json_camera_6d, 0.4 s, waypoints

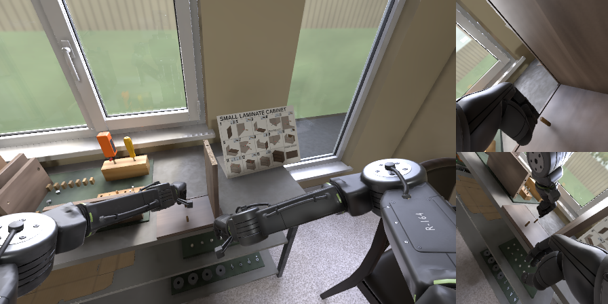R -15 269 594, 0 83 56, -55 -47 69, 18, tips 12 24 104, 20 54 105, 5 55 105, -8 34 55, -18 33 50. L -171 182 744, 1 70 72, -7 72 -69, 0, tips 18 -37 68, 15 -40 104, 5 -36 62, -9 -34 56, -19 -33 50. Base. Head -16 34. Camera 1369, 0 -83 -56
{"right": {"position": [-0.015, 0.269, 0.594], "rotation": [-0.838, 0.306, -0.451, -0.545, -0.472, 0.693], "gripper": 0.018, "thumb": [0.012, 0.024, 0.104], "index": [0.020, 0.054, 0.105], "middle": [0.005, 0.055, 0.105], "ring": [-0.008, 0.034, 0.055], "little": [-0.018, 0.033, 0.050]}, "left": {"position": [-0.171, 0.182, 0.744], "rotation": [0.997, 0.043, -0.062, -0.073, 0.717, -0.693], "gripper": 0.000, "thumb": [0.018, -0.037, 0.068], "index": [0.015, -0.040, 0.104], "middle": [0.005, -0.036, 0.062], "ring": [-0.009, -0.034, 0.056], "little": [-0.019, -0.033, 0.050]}, "base": [0.000, 0.000, 0.000], "head": [-0.273, 0.592]}

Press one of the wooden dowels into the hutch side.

{"right": {"position": [-0.015, 0.269, 0.594], "rotation": [-0.838, 0.307, -0.450, -0.545, -0.472, 0.693], "gripper": 0.018, "thumb": [0.012, 0.025, 0.104], "index": [0.020, 0.054, 0.105], "middle": [0.005, 0.055, 0.105], "ring": [-0.008, 0.034, 0.055], "little": [-0.017, 0.033, 0.050]}, "left": {"position": [-0.170, 0.198, 0.755], "rotation": [0.997, 0.043, -0.061, -0.073, 0.717, -0.693], "gripper": 0.000, "thumb": [0.018, -0.037, 0.068], "index": [0.014, -0.042, 0.105], "middle": [0.005, -0.036, 0.062], "ring": [-0.009, -0.034, 0.056], "little": [-0.019, -0.033, 0.050]}, "base": [0.000, 0.000, 0.000], "head": [-0.273, 0.592]}
